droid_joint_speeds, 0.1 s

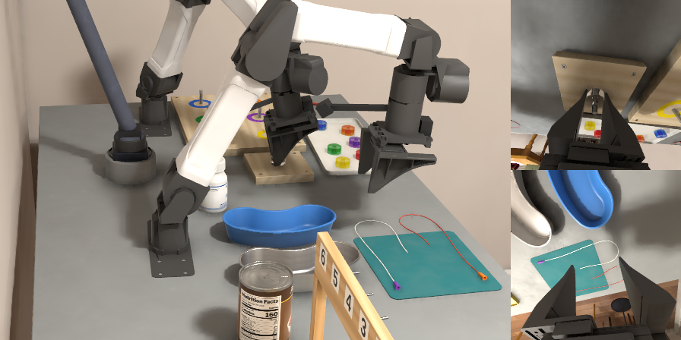R joints 0 28 71 84 90 3, 398 -294 915, -6 0 -100, 5 100 0, 75. L joints 52 26 92 54 100 50, 291 -6 831, 22 0 -98, 2 100 1, 29. Camera -9 -1571 1514, 15 90 -41, 99 -15 3

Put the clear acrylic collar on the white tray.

[0.00, 0.00, 0.00, 0.00, 0.00, 0.00, 0.00, 0.00, -0.09, 0.02, 0.00, 0.00, 0.00, 0.75]
